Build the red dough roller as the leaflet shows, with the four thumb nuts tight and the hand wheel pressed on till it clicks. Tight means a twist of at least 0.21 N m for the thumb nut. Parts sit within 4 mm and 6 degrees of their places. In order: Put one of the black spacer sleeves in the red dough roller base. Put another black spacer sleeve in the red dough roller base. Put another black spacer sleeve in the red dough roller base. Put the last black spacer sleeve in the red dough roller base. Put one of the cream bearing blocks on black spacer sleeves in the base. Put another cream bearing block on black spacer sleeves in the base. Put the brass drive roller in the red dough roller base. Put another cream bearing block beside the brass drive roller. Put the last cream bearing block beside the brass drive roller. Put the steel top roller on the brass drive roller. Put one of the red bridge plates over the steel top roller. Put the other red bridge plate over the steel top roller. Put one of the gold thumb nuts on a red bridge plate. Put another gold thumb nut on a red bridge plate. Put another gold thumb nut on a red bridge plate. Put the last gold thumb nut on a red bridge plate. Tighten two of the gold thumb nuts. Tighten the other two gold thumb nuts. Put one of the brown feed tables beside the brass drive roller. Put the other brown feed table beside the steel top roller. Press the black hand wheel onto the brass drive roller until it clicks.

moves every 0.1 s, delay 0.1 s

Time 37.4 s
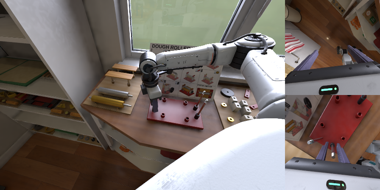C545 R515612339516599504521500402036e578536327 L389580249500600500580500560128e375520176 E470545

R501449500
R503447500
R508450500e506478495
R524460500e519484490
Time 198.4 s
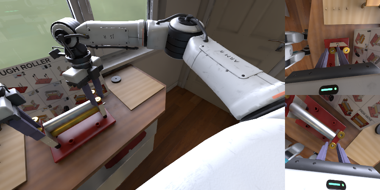C545 R450592329500600500535500594036e525527325 L409592292500600500427500569032e386503224 E470545

hold
R500500500500504500500 L500500500500504500500
R500500500500522500500 L500500500500522500500e499502500
R500500500500541500500 L500500500500541499500
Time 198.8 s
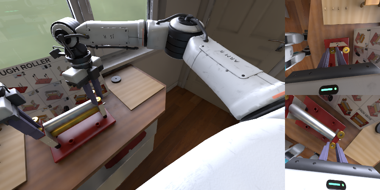C545 R450592329500600500548500588026e525526325 L409592293500600500438500578026e386504224 E470545

R500500500500549500500 L500500500500549500500
R500500500500550500500 L500500500500550500500e496508500
R500500500500551500500 L500500500500551500500
R500500500500551500500e501494499 L500500500500551500500
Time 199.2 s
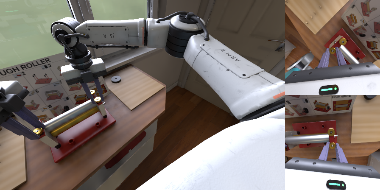C545 R450592329500600500595500531026e525525325 L409592293500600500509500600026e383508224 E470545

R500500500500551500500 L500500500500551500500
R500500500500551500500 L500500500500551500500e497507501
R500500500500551500500 L500500500500551500500
R500500500500551500500 L500500500500551500500
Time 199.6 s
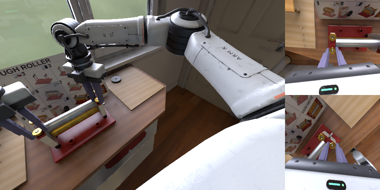C545 R450592329500600500593500464026e525524325 L409592293500600500569500572026e382511224 E470545

R500500500500551500500 L500500500500551500500e498507501
R500500500500551500500 L500500500500551500500
R500500500500551500500e501493498 L500500500500551500500
R500500500500551500500 L500500500500551500500
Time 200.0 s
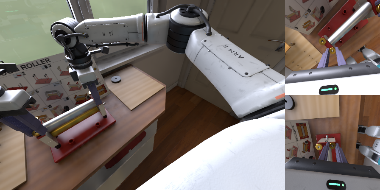C545 R450592329500600500533500405026e525521324 L409592292500600500600500493026e380515223 E470545

R500500500500551500500 L500500500500550500500e499504501
R500500500500550500500 L500500500500550500500
R500500500500550500500 L500500500500551500500
R500500500500551500500 L500500500500551500500e499504500
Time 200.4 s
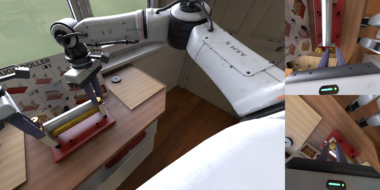C545 R450592329500600500458500409026e524518323 L409592293500600500567500425026e380518224 E470545

R500500500500551500500e499492497 L500500500500551500500
R500500500500551500500 L500500500500551500500
R500500500500551500500 L500500500500551500500
R500500500500551500500 L500500500500551500500e499504500
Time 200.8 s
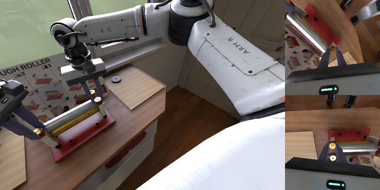C545 R450592329500600500410500456026e524516322 L409592293500600500505500400026e379519224 E470545

R500500500500551500500 L500500500500551500500
R500500500500551500500 L500500500500551500500
R500500500500551500500e499490496 L500500500500551500500e499504500
R500500500500548500500 L500500500500548500500
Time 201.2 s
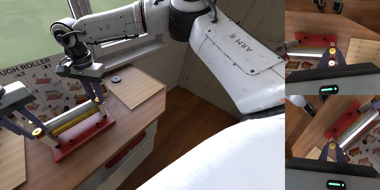C545 R450592329500600500409500540026e523512320 L409592292500600500427500431026e379522224 E470545

R500500500500530500500 L500500500500531500500
R500500500500511500500
L500500500500503500500
hold
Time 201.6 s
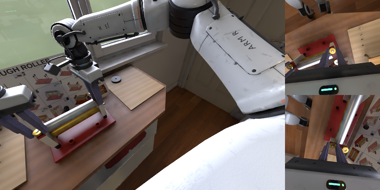C545 R450592329500600500422500562026e523511320 L409592293500600500412500453027e378523224 E470545

R500500500500503500500
R500500500500512500500
R500500500500520500500
R500500500500515500500
hold
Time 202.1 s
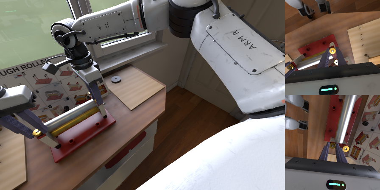C545 R450592329500600500433500575026e523510319 L409592293500600500412500453027e378523224 E470545

R500500500500503500500
hold
hold
R501500501500502500514 L500500500500501500513
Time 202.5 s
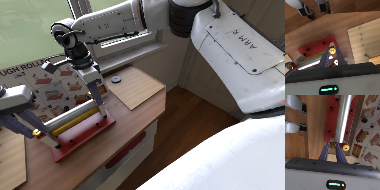C545 R450592329500600500435500576026e523510319 L409592293500600500412500453027e378523224 E470545

hold
hold
hold
hold
hold
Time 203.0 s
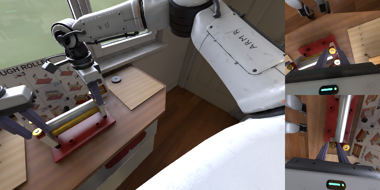C545 R450592330500600500436500576040e523510320 L409592293500600500411500454040e378523224 E470545

R499500499500497500500 L500500499500496500500
R499500499500478500500 L500500500500477500500
R500500500500457500500 L500500500500458500500e501494499
R500500500500449500500 L500500500500449500500
